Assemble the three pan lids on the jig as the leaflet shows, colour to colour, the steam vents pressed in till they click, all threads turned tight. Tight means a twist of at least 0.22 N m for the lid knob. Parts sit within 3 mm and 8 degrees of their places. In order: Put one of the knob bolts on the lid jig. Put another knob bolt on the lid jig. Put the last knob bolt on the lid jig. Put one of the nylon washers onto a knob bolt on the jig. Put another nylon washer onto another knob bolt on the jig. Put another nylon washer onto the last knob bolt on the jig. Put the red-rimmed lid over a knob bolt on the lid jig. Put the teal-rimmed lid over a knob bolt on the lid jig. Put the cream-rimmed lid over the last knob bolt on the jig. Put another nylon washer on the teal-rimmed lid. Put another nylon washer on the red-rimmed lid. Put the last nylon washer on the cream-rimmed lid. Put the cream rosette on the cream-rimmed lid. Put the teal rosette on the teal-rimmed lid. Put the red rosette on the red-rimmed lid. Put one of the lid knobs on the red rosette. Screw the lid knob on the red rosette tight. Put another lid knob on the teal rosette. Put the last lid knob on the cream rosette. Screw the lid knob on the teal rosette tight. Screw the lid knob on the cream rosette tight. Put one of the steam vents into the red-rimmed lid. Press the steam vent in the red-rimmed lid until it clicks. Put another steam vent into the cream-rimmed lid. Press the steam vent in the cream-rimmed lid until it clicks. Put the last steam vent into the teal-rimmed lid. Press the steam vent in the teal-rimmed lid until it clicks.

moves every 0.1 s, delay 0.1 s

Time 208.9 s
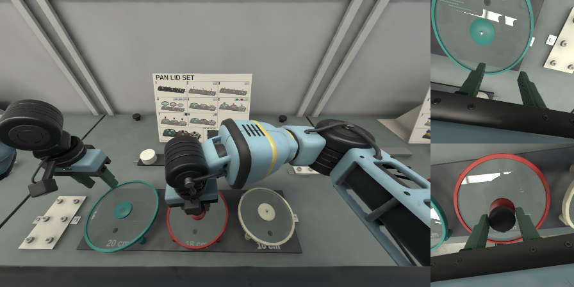C546 R489606284501600499598500521046e564556299 L421595298500600499400500501057e362546249 E500546

R500500500500445500500e501492501
R500500500500445501500
R500500500500445501500
R500500500500445500500
R500500500500445500500
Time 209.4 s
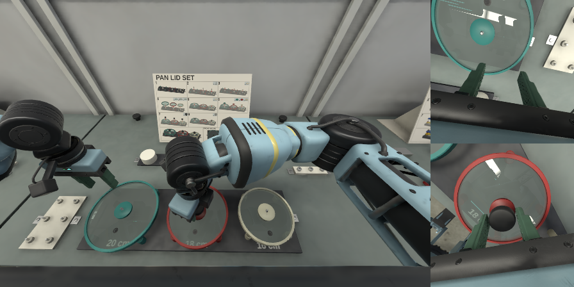C546 R489606284500600499532501595046e565553299 L421595298500600499400500501057e362546249 E500546

R500500500500445500500
R500500500500444500500
R500500500500445500500
R500500500500445500500
R500500500500445500500
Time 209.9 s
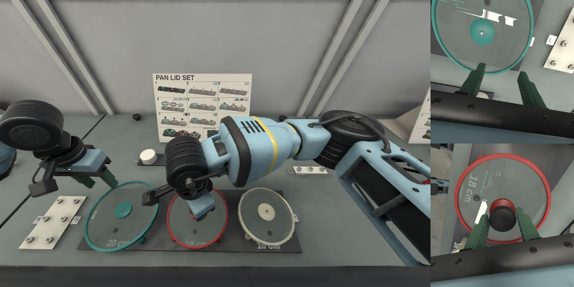C546 R489606284500600499434501575046e565551299 L421595298500600499400500501057e362546249 E500546

R500500500500445500500
R500500500500445500500
R500500500500445500500
R500500500500445500500
R500500500500445500500
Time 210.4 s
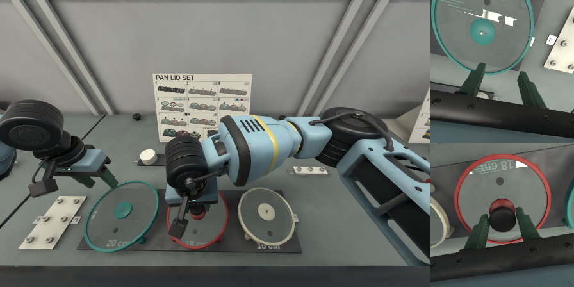C546 R489606284500600499402500482046e565549300 L421595298500600499400500501057e362546249 E500546

R500500500500445500500
R500500500500445500500
R500500500500445500500
R500500500500445500500
R500500500500452500497
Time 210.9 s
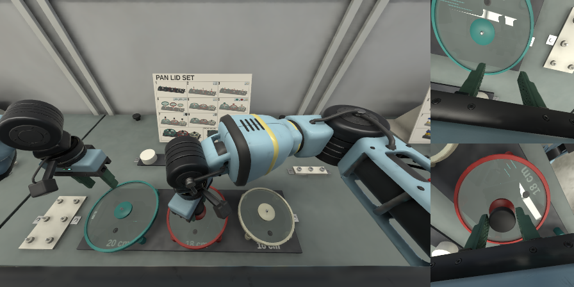C546 R489606284500600499466499406046e565548300 L421595298500600499400500501057e362546249 E500546

R500500500500491500500
R500500500500532500496e500498500
R500500500500552500500
R500500500500555500497
R500500500500555500500
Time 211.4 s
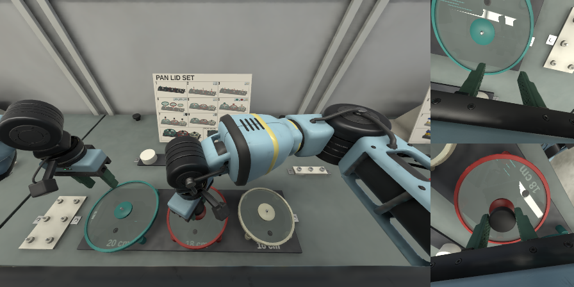C546 R489606284500600499443499418041e565548300 L421595298500600499400500501057e362546249 E500546

R500500500500556500500
R500500500500556500496
R500500500500555500509
R500500500500555500500
R500500500500555500500e499500500
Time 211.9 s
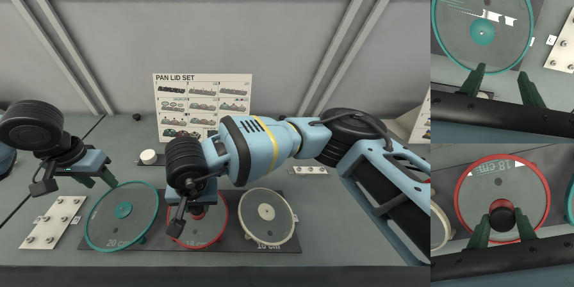C546 R489606284500600499400500507041e565550300 L421596298500600499400500501057e362546249 E500546

R500500500500555500500
R500500500500555500500
R501500500500555500500
R501500500500556500500
R501500500499556500500
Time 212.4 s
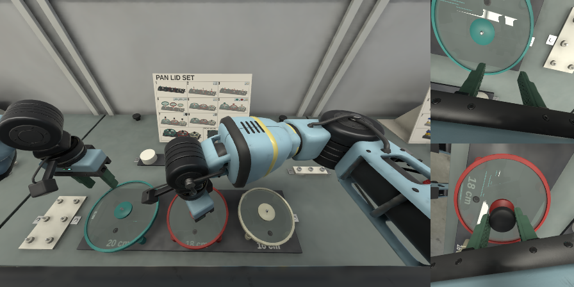C546 R489606284500600499456501590041e564551299 L421595298500600499400500501057e362546249 E500546

R500500500499555500500
R500500500500555500500
R500500500500555500500e500501500
R500500500500555500500
R500500500500555500500
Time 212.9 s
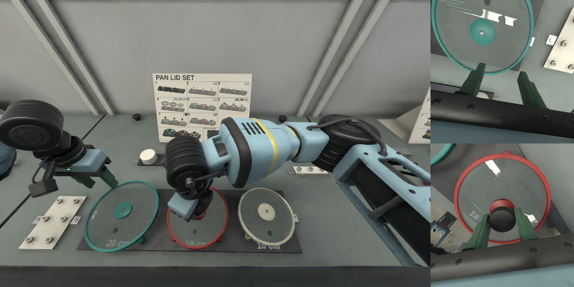C546 R489606284500600499555501584041e565553299 L421595298500600499400500501057e362546249 E500546

R500500500500555500500
R500500499500555500500
R500500499500556500500
R500500499499555500500
R500500500499555500500
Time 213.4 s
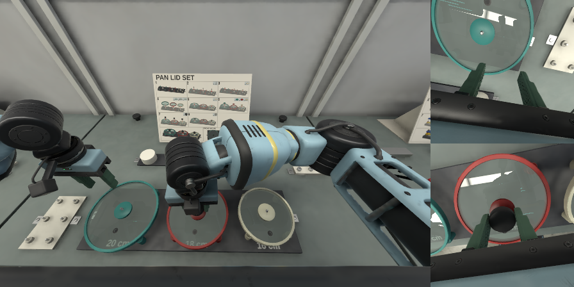C546 R489606284500600500600500495041e565556299 L421595298500600499400500501057e362546249 E500546

R500500500500555500500e499503500
R500500500500555499500
R500500500500552500500
R500500500500533500500
hold
